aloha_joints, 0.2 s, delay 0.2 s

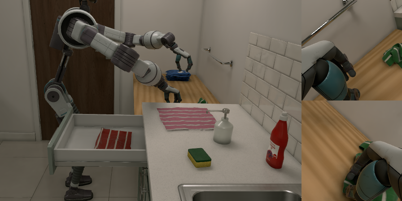R joints 88 64 -102 112 20 -41 75, 667 -279 823, 13 2 -99, 97 18 14, 14, tips 21 41 153, 29 76 155, 6 76 154. L joints 90 25 -73 93 44 -67 45, 809 -71 1030, 9 -4 -100, -91 40 -9, 30, tips 21 -33 153, 30 -83 155, 6 -83 154. Torso joints 508. Base. Camera 31 -2035 1503, 25 91 -33, 97 -25 5
[1.565, 0.436, -1.274, 1.630, 0.773, -1.176, 0.778, 0.25, 0.021, -0.033, 0.153, 0.030, -0.083, 0.155, 0.006, -0.083, 0.154, 1.533, 1.118, -1.785, 1.958, 0.341, -0.712, 1.303, 0.12, 0.021, 0.041, 0.153, 0.029, 0.076, 0.155, 0.006, 0.076, 0.154, 0.508, 0.000, 0.000, 0.000]

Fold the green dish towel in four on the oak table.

[1.567, 0.435, -1.274, 1.629, 0.773, -1.176, 0.777, 0.25, 0.022, -0.033, 0.153, 0.030, -0.084, 0.154, 0.006, -0.083, 0.154, 1.536, 1.103, -1.781, 1.946, 0.364, -0.737, 1.308, 0.20, 0.021, 0.034, 0.153, 0.029, 0.080, 0.155, 0.006, 0.079, 0.155, 0.508, 0.000, 0.000, 0.000]
